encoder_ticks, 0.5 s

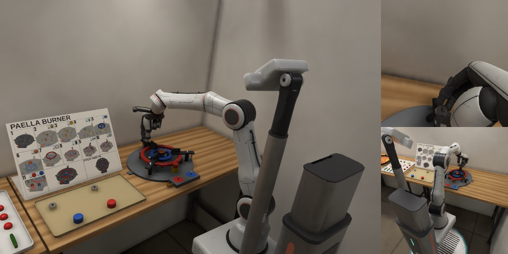R joints -14 18 87 -40 51 34, 737 114 89, 2 3 -100, 94 -33 1, 16, tips 19 48 176, 34 85 178, 8 86 177, -14 61 79, -31 59 72. Torso joints 301. Base. Camera -480 796 760, 72 -57 -39, -58 -81 12
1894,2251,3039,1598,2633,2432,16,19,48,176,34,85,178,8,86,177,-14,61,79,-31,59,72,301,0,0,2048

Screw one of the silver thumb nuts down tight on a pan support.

1891,2290,2980,1578,2676,2406,24,19,44,177,34,90,178,8,90,177,-15,60,79,-31,59,72,301,0,0,2048
